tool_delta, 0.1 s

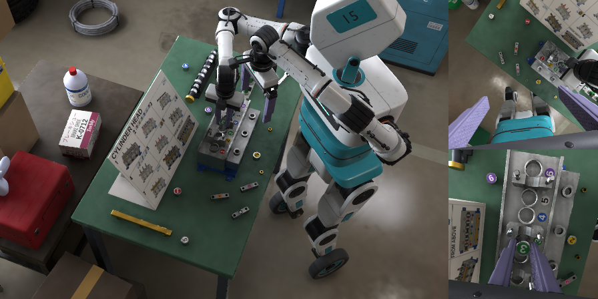R 60 1559 1173, 0 100 0, 94 0 -34, 26. L 147 1236 1007, 0 100 0, -45 0 90, 128. Base. Camera 2517, 3 83 56, 100 -4 0

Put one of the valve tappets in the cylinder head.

R500500502500500500474 L500500500 B500500500
